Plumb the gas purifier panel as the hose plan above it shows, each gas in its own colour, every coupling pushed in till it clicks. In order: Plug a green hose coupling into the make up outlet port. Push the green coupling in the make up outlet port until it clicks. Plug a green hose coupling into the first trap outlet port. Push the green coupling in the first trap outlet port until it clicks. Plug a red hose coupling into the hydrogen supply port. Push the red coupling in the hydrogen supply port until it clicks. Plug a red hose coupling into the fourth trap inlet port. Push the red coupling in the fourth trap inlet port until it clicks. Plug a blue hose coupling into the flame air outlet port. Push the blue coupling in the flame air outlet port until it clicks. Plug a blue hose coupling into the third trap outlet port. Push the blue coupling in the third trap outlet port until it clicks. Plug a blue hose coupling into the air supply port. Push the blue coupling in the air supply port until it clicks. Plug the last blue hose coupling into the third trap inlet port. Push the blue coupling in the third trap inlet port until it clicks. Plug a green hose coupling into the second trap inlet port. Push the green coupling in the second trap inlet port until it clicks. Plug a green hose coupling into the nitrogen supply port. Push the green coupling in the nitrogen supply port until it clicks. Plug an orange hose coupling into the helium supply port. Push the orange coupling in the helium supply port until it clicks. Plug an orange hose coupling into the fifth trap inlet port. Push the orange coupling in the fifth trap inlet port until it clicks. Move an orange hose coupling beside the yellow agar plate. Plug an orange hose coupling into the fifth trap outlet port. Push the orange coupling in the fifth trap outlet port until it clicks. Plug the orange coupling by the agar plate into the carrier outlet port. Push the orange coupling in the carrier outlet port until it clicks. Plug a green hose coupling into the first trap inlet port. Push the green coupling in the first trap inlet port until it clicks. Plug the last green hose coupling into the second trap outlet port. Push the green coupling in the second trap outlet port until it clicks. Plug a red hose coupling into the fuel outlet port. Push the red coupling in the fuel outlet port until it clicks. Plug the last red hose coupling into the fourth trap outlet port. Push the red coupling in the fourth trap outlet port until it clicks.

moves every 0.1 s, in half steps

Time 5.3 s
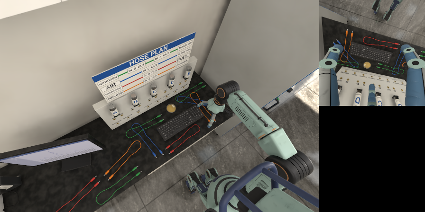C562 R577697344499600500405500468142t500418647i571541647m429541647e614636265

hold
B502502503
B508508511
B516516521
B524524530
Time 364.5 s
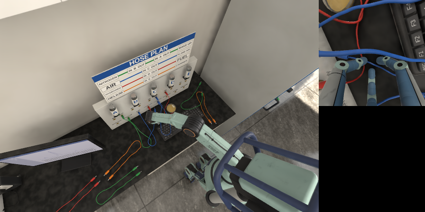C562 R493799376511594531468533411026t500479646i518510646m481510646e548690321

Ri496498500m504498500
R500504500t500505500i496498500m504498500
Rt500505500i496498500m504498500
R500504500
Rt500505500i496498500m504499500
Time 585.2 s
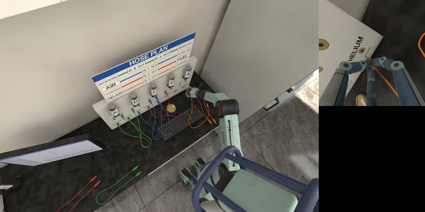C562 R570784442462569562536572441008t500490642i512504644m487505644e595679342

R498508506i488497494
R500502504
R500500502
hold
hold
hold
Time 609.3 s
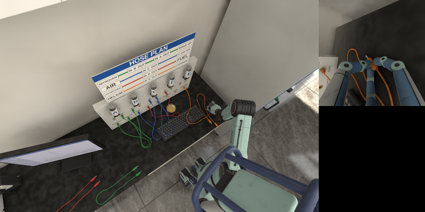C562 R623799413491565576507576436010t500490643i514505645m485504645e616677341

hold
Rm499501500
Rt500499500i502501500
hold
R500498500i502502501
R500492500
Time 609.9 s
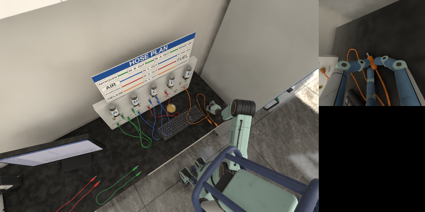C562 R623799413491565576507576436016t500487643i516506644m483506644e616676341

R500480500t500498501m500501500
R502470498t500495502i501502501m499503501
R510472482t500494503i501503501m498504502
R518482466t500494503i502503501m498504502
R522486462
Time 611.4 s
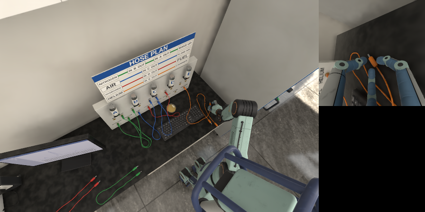C562 R625794410500565576499576435027t500478646i519510646m481510646e614671337

R498502504
R500500500
hold
hold
hold
R504500502 B500501500
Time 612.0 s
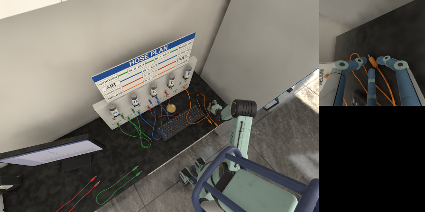C562 R625794410501565576498576435027t500478646i519510646m481510646e613671338

R506500504 B500503500
R508500504 B500505500
R510500506 B500507500
R514500508 B500508500
R516500510 B500510500
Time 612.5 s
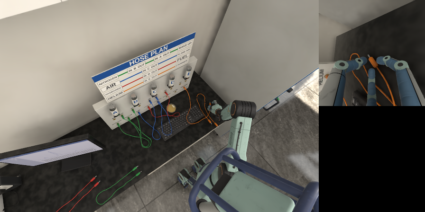C562 R626794410501565576498576435027t500478646i519510646m481510646e612671336

R518500512 B500511500
R520498514 B500512500
R522498514 B500513500
R524500514 B500514500
R524500516 B500515500
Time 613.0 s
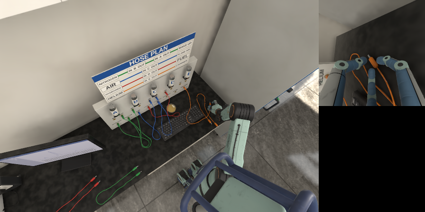C562 R626794410501565576498576435027t500478646i519510646m481510646e610673333

R526500516 B500515500
R528500518 B500516500
R528500518 B500516500
R528500516 B500516500
R528500516 B500516500
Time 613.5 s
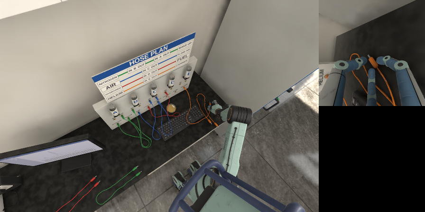C562 R626794410501565576498576435027t500478646i519510646m481510646e607675329

R526502518 B499516500
R526500518 B499516500
R526498516 B500515500
R524500514 B500514500
R522500514 B500513501
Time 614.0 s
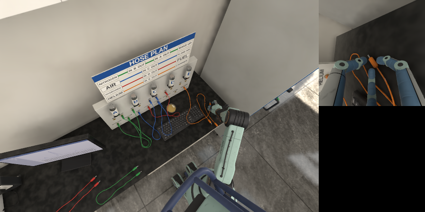C562 R626794410501565576498576435027t500478646i519510646m481510646e604678325

R522500512 B500512501
R520500512 B500511500
R516500512 B500510500
R514500510 B500509500
R512500508 B500507500
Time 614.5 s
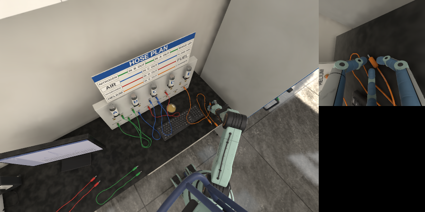C562 R625794410501565576499576435027t500478646i519510646m481510646e601680323

R508500506 B500505500
R506500504 B500504500
R504500502
R502500500
hold
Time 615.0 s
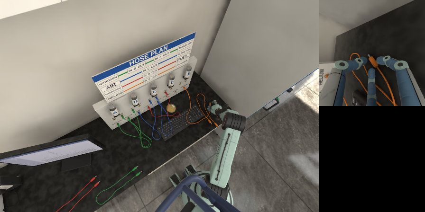C562 R625794410501565576499576435027t500478646i519510646m481510646e600680322

hold
hold
R496502506500504500500
R492506512500510500500
R488506514500512498500
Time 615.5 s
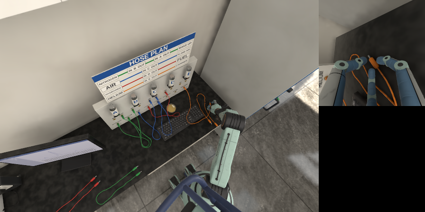C562 R625795411504565576496576435027t500478646i519510646m481510646e599681323

R488506514502510498500
R494514508
R498520502500504500500
R500518500
R500514500500500500500t500503500i497499500m502499500
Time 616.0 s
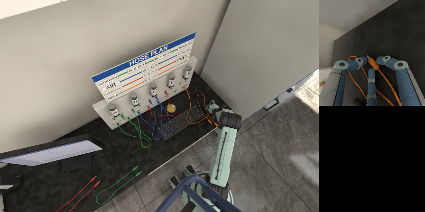C562 R623798413508565576493576435027t500478646i519510646m481510646e597684325

R500510498t500503499i497499499m504498499
R502510500t500507498i492497497m509497497
R502510500t500509496i488495495m513495494
R500508500t500509496i489496495m512496494
R500508500t500506497i490497496
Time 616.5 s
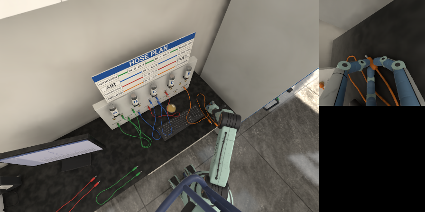C562 R624800413508565576493576436011t500487644i514504643m487504644e597685325

R500506500t500503499m510498496
R500508500
R500510500
Ri490500497
Rm510500497
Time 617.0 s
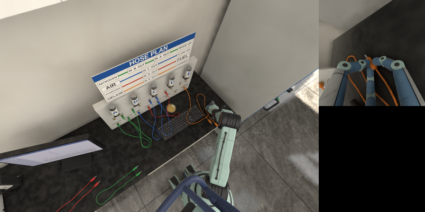C562 R623800413508564576493576436010t500487643i513502643m488502643e598686326

R500500502i490501497
R500492502t500504498
R500480502i490500496m510499496
R500466500t500501499i490498495m511498494
R500460498i489498495
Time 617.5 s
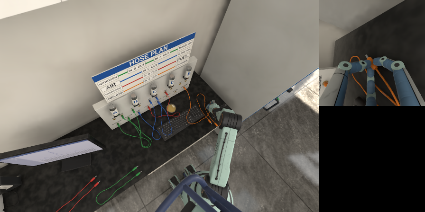C562 R623795413508565576493576436009t500490642i513504644m488504644e597682324

R500462500t500500501
R500474502
R500490500
hold
Rm512499495
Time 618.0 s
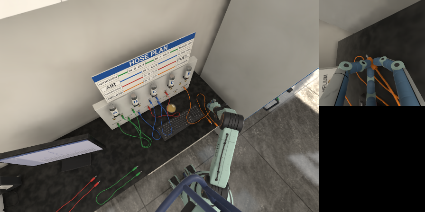C562 R623790413508565576493576435009t500490643i513504644m487504644e596678322

hold
hold
R496476500500496498500t500501499i487498493m514497492
R488450502500492498500t500502499i486497493
R470432502502482496500m515497492
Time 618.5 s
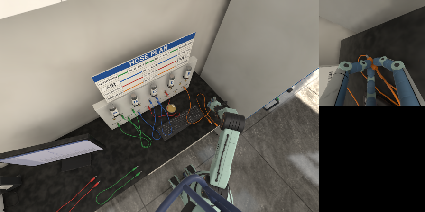C562 R621783414505565576497576435008t500490643i513504644m488504644e595674320

R450428504502474492500t500501500
R430432508502472492500i486498493
R418442510502474492500
R412452512504474494500i485498493
R408460514504474494500
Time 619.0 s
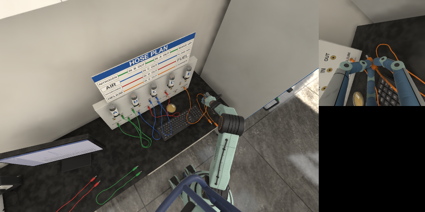C562 R600767416491562578519578440008t500490643i513504644m488504644e587664313

R408466516504476494500
R406470518504476494500
R404476522504474494500m515498492
R406482526504474494500i485498492
R408488532504474494500
